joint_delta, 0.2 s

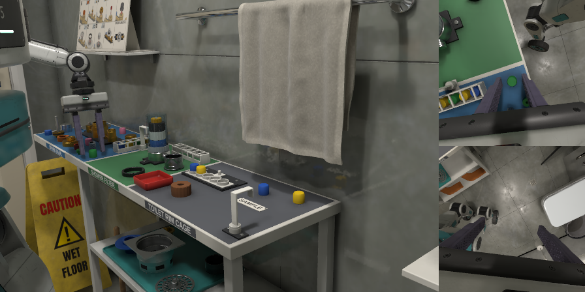R joints 30 119 -5 124 127 -97 28, 262 -390 313, 0 0 -100, 0 -100 0, 128. L joints 90 137 -113 126 88 -68 -77, 135 485 24, 9 -18 -98, -89 -45 0, 48. Torso joints 340. Base. Camera 514 -765 352, 0 97 -26, 100 -1 -4

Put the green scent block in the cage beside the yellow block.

L500500500500500500500472 B500500500
